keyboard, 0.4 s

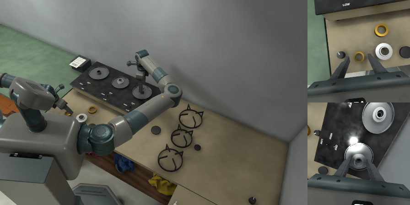R -33 1113 1127, 0 100 0, 25 0 97, 59. L -531 1208 985, 15 95 27, 87 0 -49, 73. Base. Camera 2116, 3 75 66, 100 -4 0

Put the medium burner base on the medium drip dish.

R> f22 x10
